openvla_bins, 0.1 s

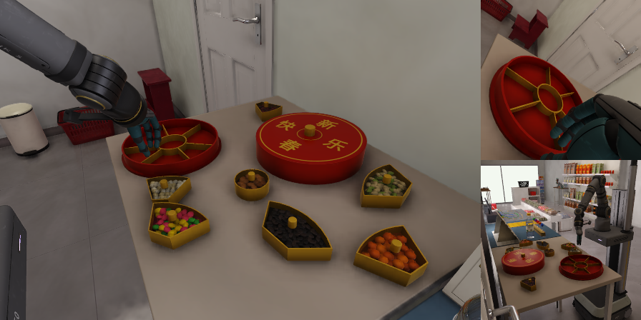R -194 -27 623, 5 80 60, 13 -60 79, 19, tips 12 23 105, 18 55 106, 3 55 105. Base. Camera 1254, -5 -84 -54

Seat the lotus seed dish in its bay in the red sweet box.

133 134 123 129 145 139 61 128 128 128 128 128 128 128 128 128 128 128 128
